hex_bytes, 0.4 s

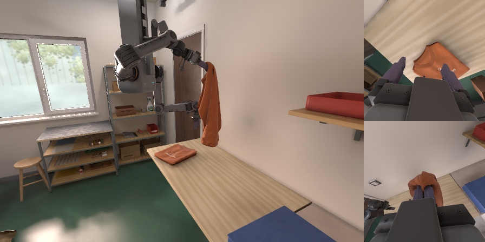R 157 -20 1153, 83 52 19, 21 2 -98, 8. L 136 518 1642, 0 100 0, -31 0 -95, 94. Base. Camera 1587, 0 27 96, 100 2 0

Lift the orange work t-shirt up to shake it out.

BC684D5D28B49F677CEF3800800800800800800000800800800
